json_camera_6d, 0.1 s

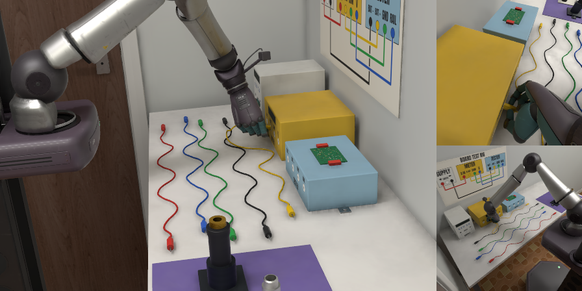R 130 -40 1595, 44 58 68, 13 71 -69, 0, tips 15 37 105, 18 59 108, 7 44 65, -10 42 58, -22 41 52. Base. Camera 608, -7 -92 -38
{"arm": {"position": [0.130, -0.040, 1.595], "rotation": [0.889, -0.391, -0.239, 0.127, 0.711, -0.692], "gripper": 0.000, "thumb": [0.015, 0.037, 0.105], "index": [0.018, 0.059, 0.108], "middle": [0.007, 0.044, 0.065], "ring": [-0.010, 0.042, 0.058], "little": [-0.022, 0.041, 0.052]}, "base": [0.000, 0.000, 0.000]}

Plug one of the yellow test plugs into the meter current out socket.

{"arm": {"position": [0.128, -0.039, 1.594], "rotation": [0.889, -0.390, -0.241, 0.124, 0.711, -0.692], "gripper": 0.011, "thumb": [0.017, 0.027, 0.108], "index": [0.017, 0.067, 0.108], "middle": [0.007, 0.043, 0.073], "ring": [-0.010, 0.041, 0.064], "little": [-0.022, 0.040, 0.057]}, "base": [0.000, 0.000, 0.000]}
